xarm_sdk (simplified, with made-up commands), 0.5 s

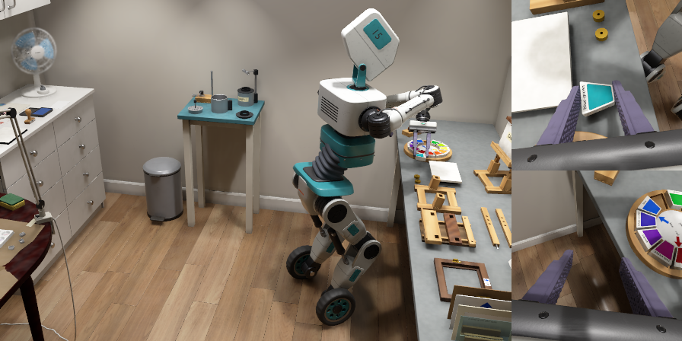R 343 157 872, 56 32 -77, 50 -87 0, 70. L 435 -49 823, -31 -56 -77, -86 50 -1, 47. Base. Camera -1157 -2072 1958, 30 84 -45, 94 -33 1
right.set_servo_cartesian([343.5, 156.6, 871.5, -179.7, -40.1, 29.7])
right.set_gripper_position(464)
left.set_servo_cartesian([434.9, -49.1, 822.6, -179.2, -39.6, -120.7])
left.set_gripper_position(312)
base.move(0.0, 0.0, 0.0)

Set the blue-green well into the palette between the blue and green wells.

right.set_servo_cartesian([343.2, 157.0, 871.4, -179.7, -40.0, 29.8])
left.set_servo_cartesian([501.4, 17.6, 846.2, -176.1, -40.1, -88.6])
left.set_gripper_position(245)
base.move(-0.1, 0.1, 0.0)
